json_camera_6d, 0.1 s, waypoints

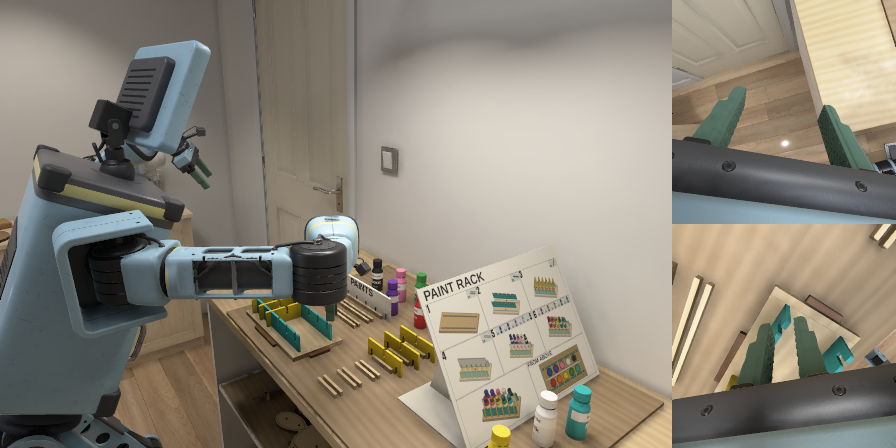R -10 219 1140, 1 95 30, -21 30 -93, 20. L -418 -145 1497, 49 68 55, 13 56 -82, 70. Base. Camera 651, -1 -95 -30
{"right": {"position": [-0.010, 0.219, 1.140], "rotation": [0.979, 0.051, -0.199, -0.205, 0.298, -0.932], "gripper": 0.020}, "left": {"position": [-0.418, -0.145, 1.497], "rotation": [0.862, -0.471, -0.188, 0.130, 0.564, -0.815], "gripper": 0.070}, "base": [0.000, 0.000, 0.000]}

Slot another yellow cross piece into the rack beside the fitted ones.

{"right": {"position": [0.020, 0.225, 1.118], "rotation": [0.909, 0.109, -0.402, -0.416, 0.280, -0.865], "gripper": 0.020}, "left": {"position": [-0.418, -0.146, 1.497], "rotation": [0.863, -0.469, -0.187, 0.130, 0.563, -0.816], "gripper": 0.070}, "base": [0.000, 0.000, 0.000]}
